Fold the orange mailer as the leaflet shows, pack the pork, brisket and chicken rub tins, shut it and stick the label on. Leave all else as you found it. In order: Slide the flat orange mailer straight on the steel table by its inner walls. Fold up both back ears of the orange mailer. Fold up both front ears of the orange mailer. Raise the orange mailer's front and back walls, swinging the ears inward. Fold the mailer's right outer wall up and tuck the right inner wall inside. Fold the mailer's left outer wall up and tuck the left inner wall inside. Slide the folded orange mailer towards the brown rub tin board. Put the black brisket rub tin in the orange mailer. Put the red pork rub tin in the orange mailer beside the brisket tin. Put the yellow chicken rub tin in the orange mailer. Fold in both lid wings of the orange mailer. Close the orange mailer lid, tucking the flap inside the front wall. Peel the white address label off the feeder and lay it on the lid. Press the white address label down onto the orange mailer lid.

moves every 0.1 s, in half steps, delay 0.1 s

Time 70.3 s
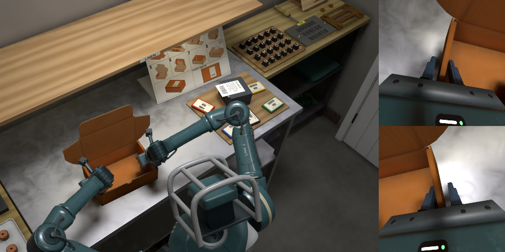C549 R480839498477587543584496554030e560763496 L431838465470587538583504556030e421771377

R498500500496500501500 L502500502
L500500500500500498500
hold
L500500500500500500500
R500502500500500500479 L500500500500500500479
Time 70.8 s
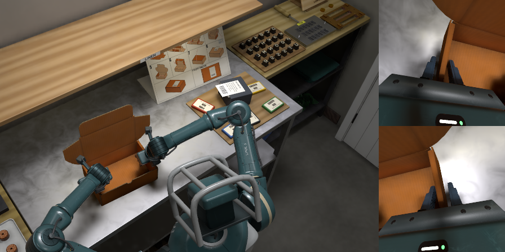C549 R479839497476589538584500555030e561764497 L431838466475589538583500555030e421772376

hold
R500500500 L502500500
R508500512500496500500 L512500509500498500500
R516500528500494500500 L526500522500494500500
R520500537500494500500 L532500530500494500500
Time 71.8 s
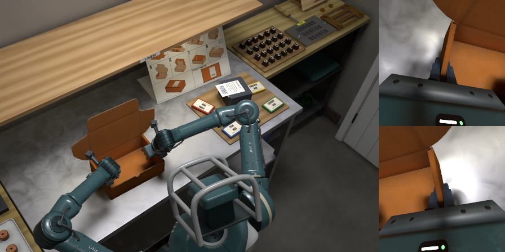C549 R484839506474589537581499559009e569767500 L437838471472589536581501559009e424770385

hold
B499497501
B499493502
B499489504
B498485505
B498481507
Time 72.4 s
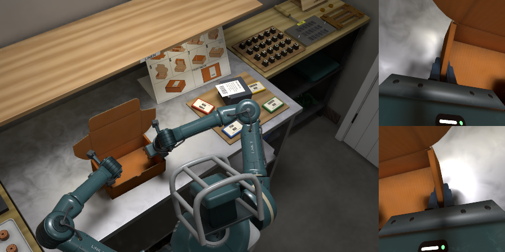C549 R486839507474589537581499559009e570767502 L439838472472589536580501560009e426770386

B498477508
B497473510
B497470511
B497467511
B497466512
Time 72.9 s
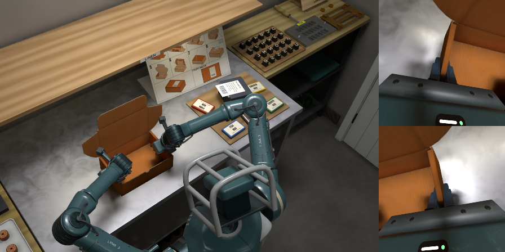C549 R493839512473589536579499562009e578767510 L447838476471589535578501562010e438770389

B496465512
B496463513
B497462513
B497463513
B497465513
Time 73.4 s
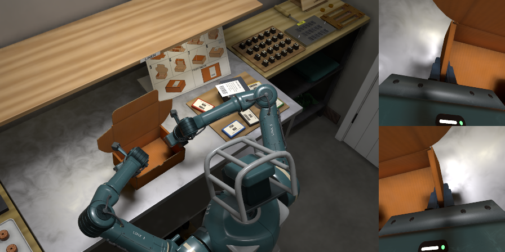C549 R504839521471589535576499565009e589767523 L460838483469589534575501566010e454770396

B496466512
B496467511
L502500500 B497469511
B498472510
B498476509
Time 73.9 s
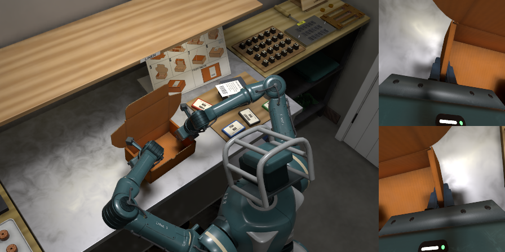C549 R514839530469589533573499569009e598767536 L472838490468589532572501569010e470770402

B498479507
B498483506
B498487504
B499492503
hold
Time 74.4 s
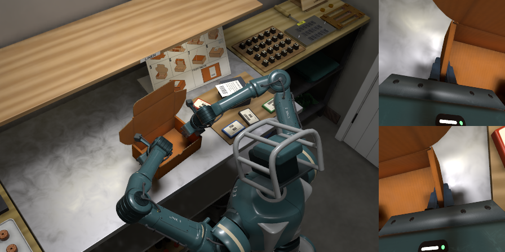C549 R519839535468589533571499571009e603767543 L478838494467589531570501571009e479770407

hold
hold
hold
hold
R501492496500500500525 L504492499500500500525
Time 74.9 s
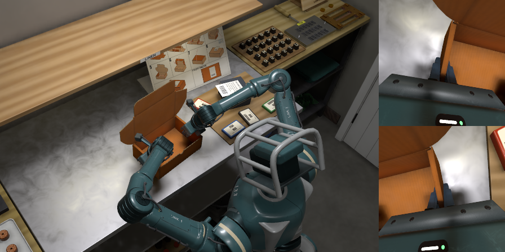C549 R519839535468589533571499571009e603767544 L478838494467589531570501571009e479770407

R504478493 L507480495
R511448488 L513452489
R516422483 L516428483500500500540
R516406483 L515416477502502498540
R517410487498500500540e529472482 L511420472503504497540
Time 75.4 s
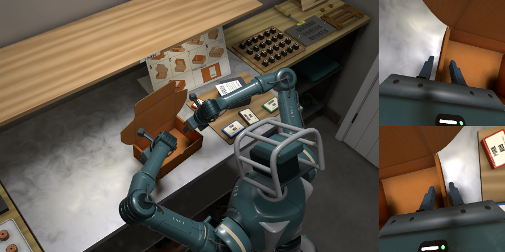C549 R522826532468589533571499571034e607763542 L482826491467589532570501571043e481767403

R546448506491504494540e546488498 L493432457506510493540
R580490528485510486537 L474442445508514490540
R593514542479512483500 L458456439509518488534
R593520543479514483500 L449468435508518490500e494542410
R593522543481514483500 L447474435510518490500
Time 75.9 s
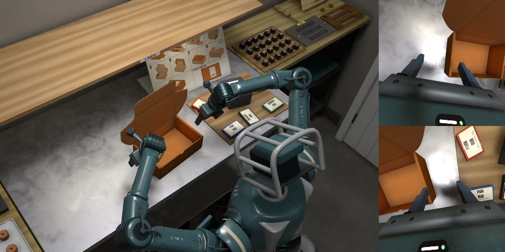C549 R539818538479595523575501566075e622763544 L476810477480589541578489561088e480770384

R593522543481512483500e570538516 L449472437511518488500
R593524543479514483500e569540512 L457478447509518488500
R594522546479514483500e565546511 L470484462508516490500
R594522546481512485500e564548506 L486492480505510495500
R592522545483512486500
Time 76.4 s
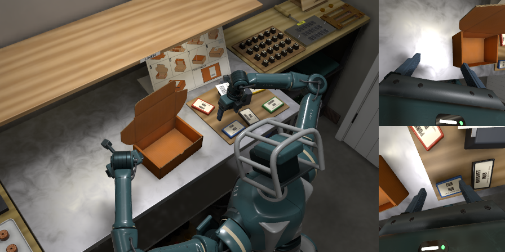C549 R565823549495600506583501556080e641775548 L465804464497585552585475546100e479781367

R593522543
R591522543
R574518535500500498500
R550510526
R528506514
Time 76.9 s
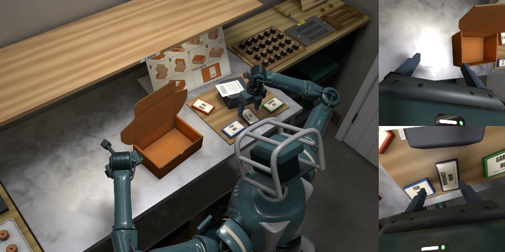C549 R588829560499600499585501552080e659791547 L465804463497585552586475546100e479782366

hold
hold
hold
hold
hold
R498498502 L498500502
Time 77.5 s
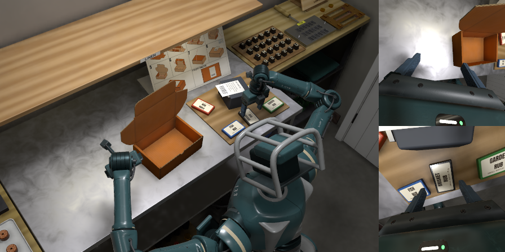C549 R590829561500600500585500552080e661794547 L465804463497585552585476546100e479782366

hold
hold
hold
R500532508
R500560516
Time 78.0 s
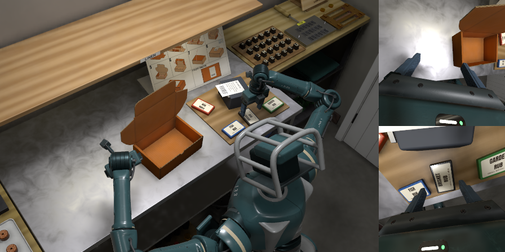C549 R590829561500600500585500552080e661794547 L465804464497585552586476546100e479782366

R499560514
R499542504
R500522500
hold
hold
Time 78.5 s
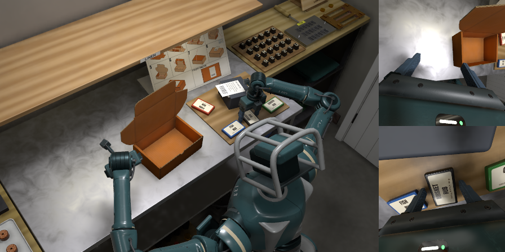C549 R590841563500600500585500552080e662798547 L465804464497585552585476546100e479782366

R500500500500500500472
hold
hold
hold
hold
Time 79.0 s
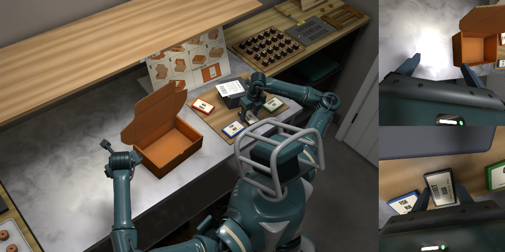C549 R590841563500600500585500552060e662798547 L465804464497585552585476546100e479782366

hold
R500500500500500500492
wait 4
R503454497
R498414489
R465424472
R428454455
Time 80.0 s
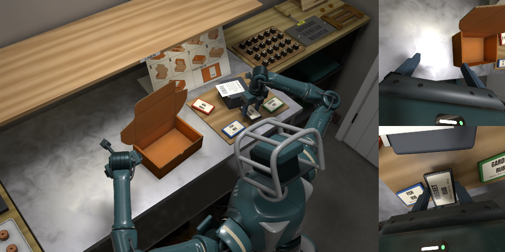C549 R589830562499600500585501552059e661796547 L465804464497585552586476546100e479782366

R410472447500494500500e428430512
R408480446500488500500e423432507
R407482448500486502500e416438501
R405482448500486502500e412446499 L500500500
R405482448500486502500e407454493
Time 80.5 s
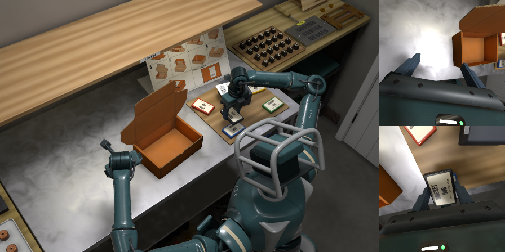C549 R564823548500600500581500559059e641777550 L465804464497586552585476546100e479782366

R405482448500486500500e404460489
R405482448500486500500e404464482
R403482447500486502500e402470478
R407482448500488502500e406478473
R407482450500492502500e407482467
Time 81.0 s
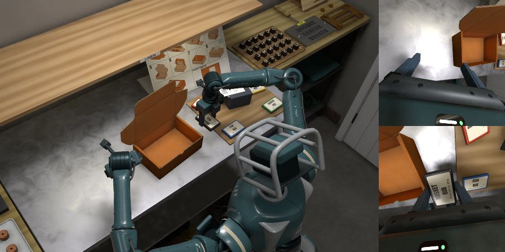C549 R538818533500600500572500569059e614766546 L465803464497585552585476546100e479782366

R405486448e406486460
R406490446e405492456
R408500444e408502453
R410510445e409510449
R408516442e410516443
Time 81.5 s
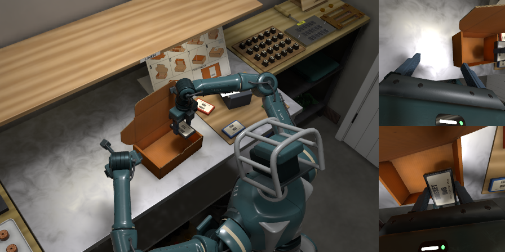C549 R512816519500600500570500571059e588764535 L465804464497585552585476546100e479782366

R412516445
R428514455
R450510468
R475504484
hold
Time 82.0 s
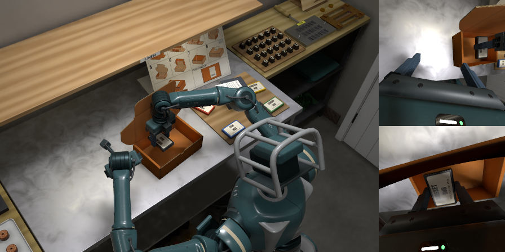C549 R493819506500600500571500571059e567769521 L465804464497585552585476546100e479782366

hold
hold
hold
hold
R497532503
R493566505
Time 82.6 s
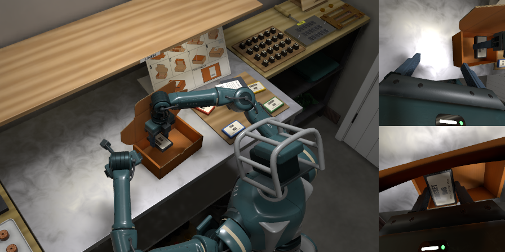C549 R492820506499600500571501571059e567770520 L465804464497585552585476546100e479782366

R495582505
R498578502e495524513
R500564500
R500546498
R500526500
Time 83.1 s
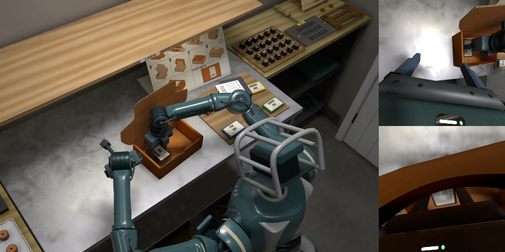C549 R492840507500600500570500571059e565777524 L465804464497585552585475546100e479782366

R500512500500500500513
hold
hold
hold
hold
